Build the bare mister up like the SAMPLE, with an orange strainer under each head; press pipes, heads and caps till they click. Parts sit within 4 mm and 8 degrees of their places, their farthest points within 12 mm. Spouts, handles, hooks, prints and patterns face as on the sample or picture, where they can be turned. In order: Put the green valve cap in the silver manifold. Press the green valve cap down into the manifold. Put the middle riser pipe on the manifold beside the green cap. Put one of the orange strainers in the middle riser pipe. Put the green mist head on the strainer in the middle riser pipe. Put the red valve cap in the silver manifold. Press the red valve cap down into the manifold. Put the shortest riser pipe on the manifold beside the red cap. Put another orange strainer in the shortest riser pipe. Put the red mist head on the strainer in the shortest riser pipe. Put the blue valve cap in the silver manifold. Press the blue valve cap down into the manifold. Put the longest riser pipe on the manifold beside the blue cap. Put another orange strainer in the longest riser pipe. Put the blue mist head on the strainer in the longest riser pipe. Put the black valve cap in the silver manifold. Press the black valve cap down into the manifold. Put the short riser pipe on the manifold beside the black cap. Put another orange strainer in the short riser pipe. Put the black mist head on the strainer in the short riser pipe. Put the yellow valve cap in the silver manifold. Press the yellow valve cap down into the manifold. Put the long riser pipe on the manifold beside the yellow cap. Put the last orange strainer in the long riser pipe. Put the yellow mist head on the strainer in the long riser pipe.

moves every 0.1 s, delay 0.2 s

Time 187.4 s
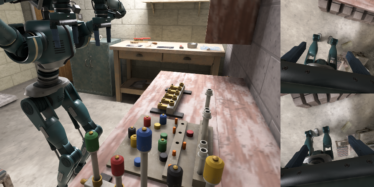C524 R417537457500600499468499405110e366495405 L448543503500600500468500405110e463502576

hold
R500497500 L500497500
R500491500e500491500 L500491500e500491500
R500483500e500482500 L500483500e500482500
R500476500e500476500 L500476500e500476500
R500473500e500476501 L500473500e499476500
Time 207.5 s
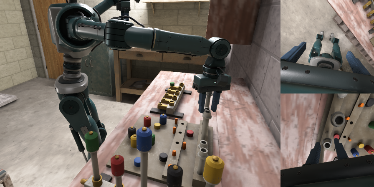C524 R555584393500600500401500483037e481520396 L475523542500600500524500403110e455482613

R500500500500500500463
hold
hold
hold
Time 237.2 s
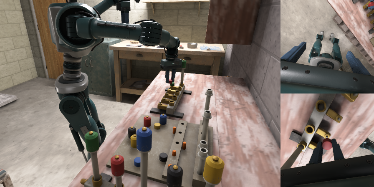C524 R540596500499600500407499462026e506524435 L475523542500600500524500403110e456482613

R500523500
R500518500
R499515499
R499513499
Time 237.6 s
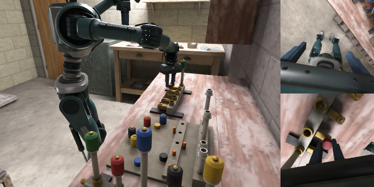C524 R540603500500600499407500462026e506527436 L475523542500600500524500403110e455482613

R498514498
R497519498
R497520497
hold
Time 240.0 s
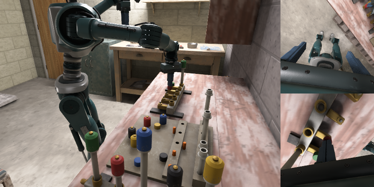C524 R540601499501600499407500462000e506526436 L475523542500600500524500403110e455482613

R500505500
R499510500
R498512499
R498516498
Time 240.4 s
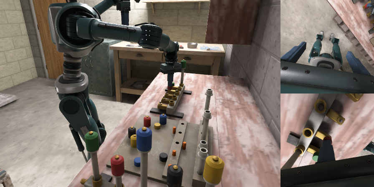C524 R540602499501600499407500462000e506526436 L475523542500600500524500403110e455482613

R497521497
R496525497
R496526496
hold
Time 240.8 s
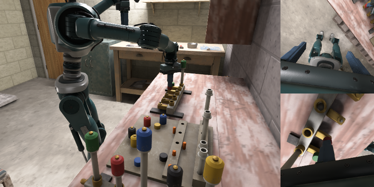C524 R540602500502600500407502463000e506527436 L474523542501600500524500403110e456482613

hold
R498510498
R500497499
R499486495
R498476488500501500500
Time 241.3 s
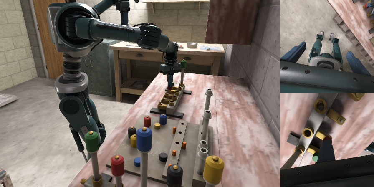C524 R540602499502600500407502462000e506527436 L474524542501600500524500403110e455482613

R495476473499502500500
R493481459499503500536
R492487450499503500500e482488458
R491490446499503500500e478488456
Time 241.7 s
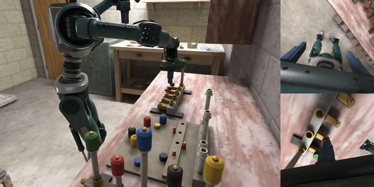C524 R539594494501600499407500464000e505523430 L475523542501600500524500403110e455482613

R490492447499503500500
R490492446498503500500
R490493446498503500500
R491494447498503500500
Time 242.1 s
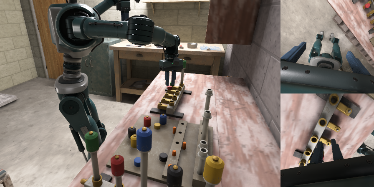C524 R535590472501600498405500468027e495519412 L475523542500600500524500403110e455482613

R491493447498504500500
R491492447498504500500
R491493446499503500500
R491493447499503500500
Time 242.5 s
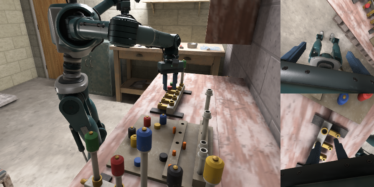C524 R531587450501600495404500472036e482518397 L475523542500600500524500403110e455482613

R493493446498504500500
R494493447498504500500
R495493445498504500500
R497493446498503500500
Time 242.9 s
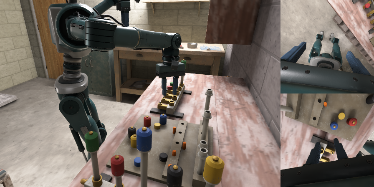C524 R527584427501600494403500477036e467519387 L475523542500600500524500403110e455482613

R499493445498504500500
R502493446498504500500
R505493446498503500500
R509493448498503500500
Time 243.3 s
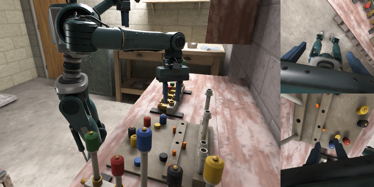C524 R526581405501600492402500482036e455520382 L475523542500600500524500403110e455482613

R516493451498503500500
R521495456498503500500
R527499459498503499500
R530504461498503499500e532496513 Le500500500
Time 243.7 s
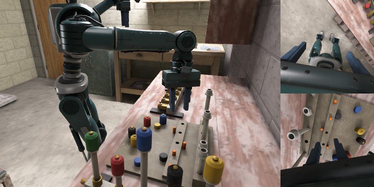C524 R529578383500599490401499487036e454520382 L475523542500600500524500403110e455482613

R527513466498502499500
R522521474498502499500
R513528484498502500500
R507527493
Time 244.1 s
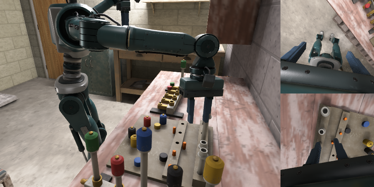C524 R540579367500599489400499491036e466519387 L475523542500600500524500403110e455482613

R503518498
hold
hold
hold
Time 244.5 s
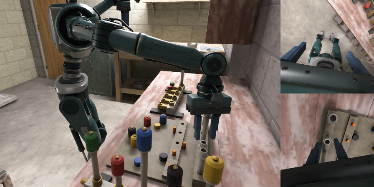C524 R544590362500599487400499493036e473521391 L475523542500600500524500403110e455482613

R500507501500500499500
R500514502
R500517502500501499500
R500514501
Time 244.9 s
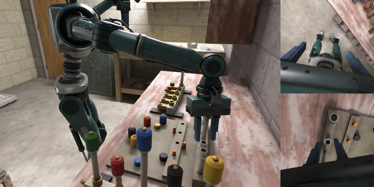C524 R544591363501599487400500493036e473521391 L475523542500600500524500403110e455482613

R500508500
hold
R500500500
R500500500500500500464
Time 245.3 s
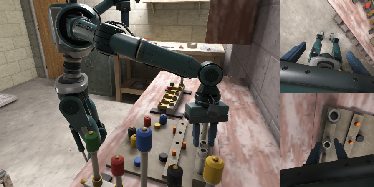C524 R544596363502599487400501494036e473523391 L475523542500600500524500403110e455482613

hold
hold
hold
hold
